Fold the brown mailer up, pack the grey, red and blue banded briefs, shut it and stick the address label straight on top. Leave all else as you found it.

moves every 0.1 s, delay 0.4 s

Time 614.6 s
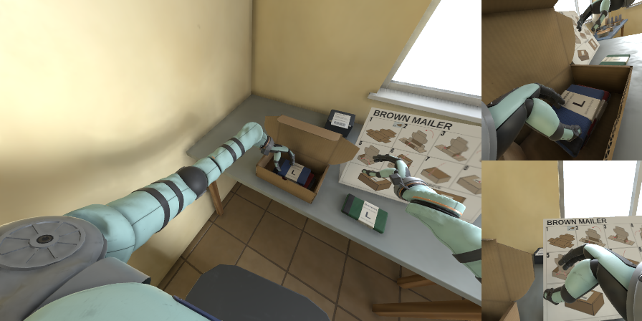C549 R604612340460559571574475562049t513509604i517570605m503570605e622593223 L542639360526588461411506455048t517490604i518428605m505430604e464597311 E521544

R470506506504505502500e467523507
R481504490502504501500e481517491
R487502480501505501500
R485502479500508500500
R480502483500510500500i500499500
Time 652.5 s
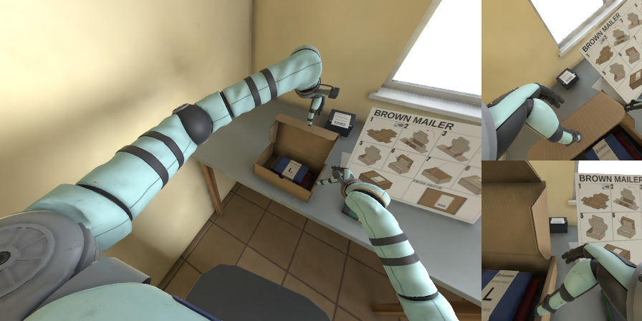C549 R575631341456572554577500563081t513489603i518589604m503589606e593617231 L558585366513598488443498418057t513495604i518426605m503426605e471559324 E521544

R498505500t493503500
R498506500t492503501
R497506501t490504501
Rt488505500
Rt486506500
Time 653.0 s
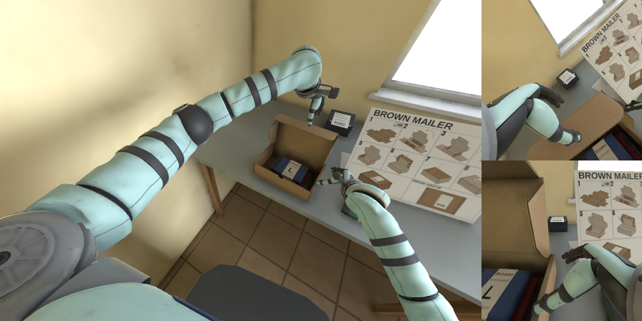C549 R576632341455571553577501564081t518488603i518589604m503589606e593617232 L558585366513598489443498418057t513495604i518426605m503426605e471560324 E521544

R497505500
Rt484507500
Rt482508500
R498506501t480509500
R498507500t482509500
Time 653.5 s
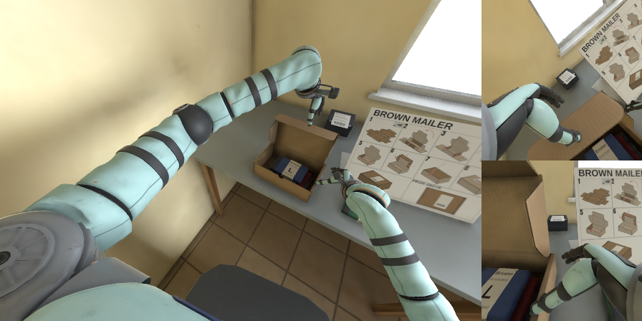C549 R576633341454571553577502564081t520487602i518589604m503589606e593617232 L558585366513598489443498418057t513495604i518426605m503426605e472560325 E521544

R498508500t482510500 L500505502501501500500
Rt483510500 L502514503t500499500i500502500m500502500
Rt484510500 L502517503t500496500i500503500m500501500
Rt485509500 L500516503499500501500t500499500i500501500m500501500
Rt486509500 L498515500498500502500t500496500i500503500m500502500
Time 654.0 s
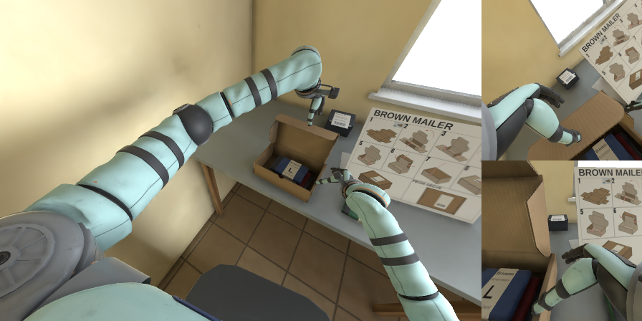C549 R576633342453571553577503564081t519488603i518589604m503589606e593617232 L558585367513598489442499418057t513495604i518426605m503426605e472560325 E521544

Rt487508501 L498514498497500502500t501485499i500510499m500506499
Rt488508501 L497513497497500502500t502473496i500517498m500510499
R499507500t490507500 L496512497498500502500t503465490i500523495m500514497
R498508500t490506500 L496511496t502474491i500517496
R498507501 L495512495t500489496i499508498m500504499
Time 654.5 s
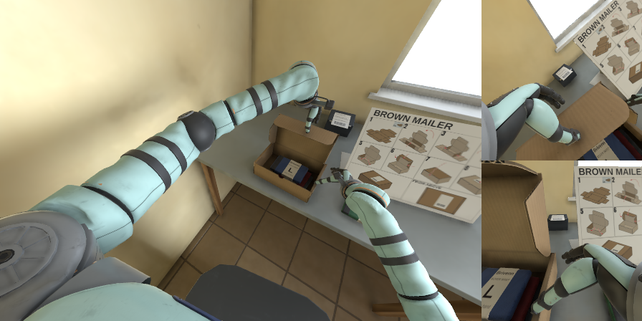C549 R576633342453571553577503564081t520488602i518589604m503589606e593617232 L558594367511599487442496419052t513493604i518429605m503428605e473563324 E521544

L492513492502500498500t500497500i499503500m500499501
R498508502 L490513489504500496500t499507503i500498502m500497502
L488514487507500495500t498518504i500492502m500494502
L487513486509500493500t498513503i501496501m500499501
R497508501 L487511485510500492500t499515502i500494501m500496501
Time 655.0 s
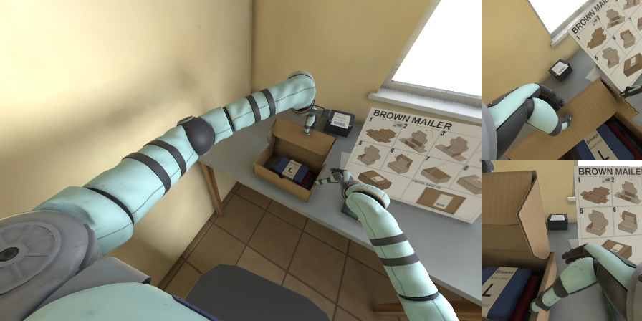C549 R576633342453571553577503564081t522488601i518589604m503589606e593617232 L556600365510598485442494419011t514467600i517445603m503442603e472567324 E521544

L487511485510501492500t499510501i500496501m500497501
L491508489507501495500t499508500i500496500
L496504496502500498500
Lt500501500
Lt501490499i500505499m500503499
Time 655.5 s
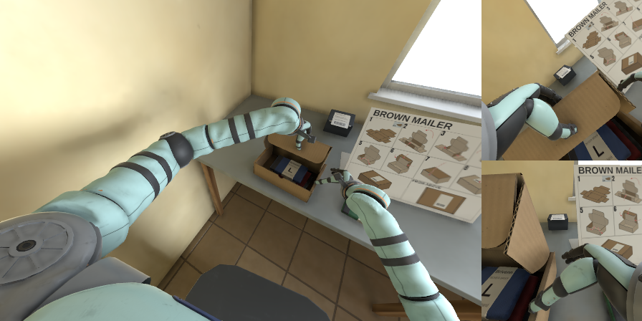C549 R576634342453571553577503564081t524487601i518589604m503589606e594617232 L551606357522598502443514419039t513487605i518435606m503435605e457577323 E521544

R497508502 L499500500t501488499i500506499
L496504497503500497500
L493510492507500494500t500493500m500504499
L491513489509500492500t500496500
L490514489510500492500t500496500m500503500
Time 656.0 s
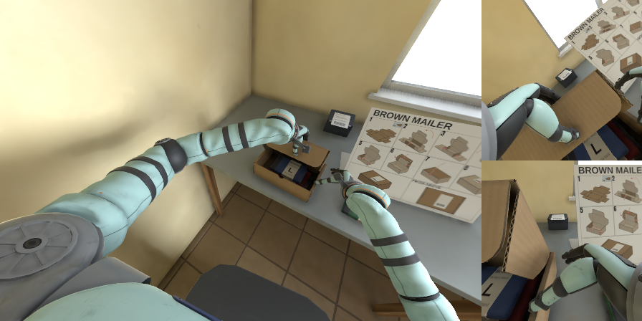C549 R576634342453571553576503564081t524488601i518589604m503589606e594617232 L550607356525597506443519420044t513490604i518433605m503433605e453581322 E521544

L493510493507500495500m500502500
hold
hold
R497503502502502494500 L499502500500500499500t500498500i500502500
R496497501502502493500 L499503500501500498500t500499500i500501500m500501500
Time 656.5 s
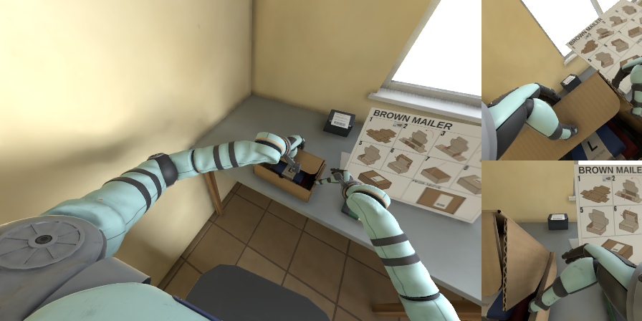C549 R576634342453571552576503564081t524488601i518589604m503589606e594617232 L546613351535592519446536424038t513485604i518435605m503434605e446590318 E521544

R499495498 L498503500
R504495496501501495500 L498504499502500498500t499500500i500500501
R506494495t494504501 L497508496507500495500
R505492495t496502500 L495513492511500493500t499500500m500501500e488519484
R504490495t502497501 L494515491512500492500t500499500i500501499m500501500
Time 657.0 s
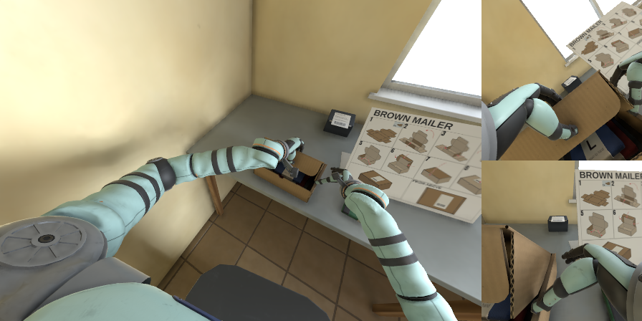C549 R576632341455572553577500564081t519489602i518589604m503589606e593617232 L546614351537590521447539425039t513486605i518435605m503434605e444593315 E521544

R503490496t503496501 L493517491511500491500t501499500m500499500
R503491497t501497501 L494517491508500493500m501500500
R504492497t499499500 L495516492506500496500i500501500m500501500
R502494497t499500500 L497510495t499498500i500501500m500501500
L499503497501501499500t500492499i499504500m500503500
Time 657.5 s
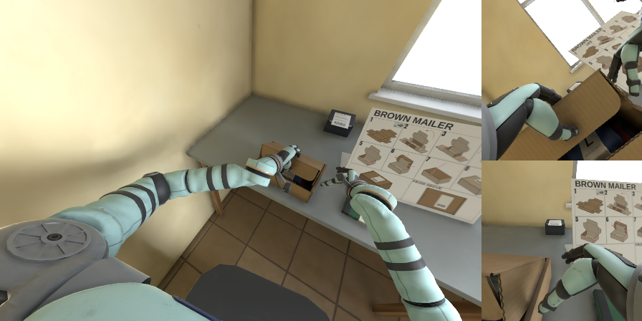C549 R579629339458573554577497563081t513490603i518589604m503589606e595617229 L544620347548580536453558433041t513487605i518434605m503433605e438603306 E521544

Li499505500
hold
hold
Lm500503499
R501499499
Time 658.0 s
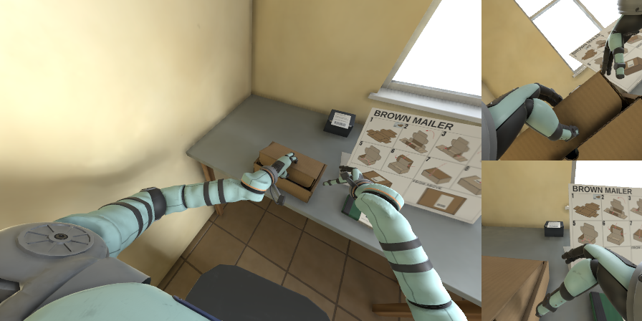C549 R580626338459573554577497563081t513490603i518589604m503589606e595616229 L543625345551576540455563437042t513487605i518433605m504432605e436608301 E521544

hold
hold
hold
R501495498500500501500 L499499498497499502500t500498500i500502500m500501500
R502491497 L499498495493499505500t500501500i501500500m500500501
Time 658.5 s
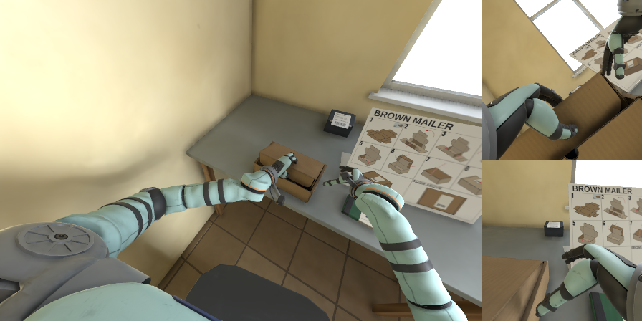C549 R580627338459573554577497563081t513490603i518589604m503589606e595616229 L543625345551576540455563437040t513485604i517434605m503433605e436608301 E521544

R502490497500500502500 L498498494492500507500i500499500m500499500
R502490497e507496501 L498498494492500507500
R502489497500499501500 L498499495492499506500t501500500m500500499
R503490497500499501500 L497500495492500506500i499500500
R503490496 L497502494492500506500t500507500i500494500m500495500e502490509
R503491496 L497503495492500506500t499505500i500496500m500498500
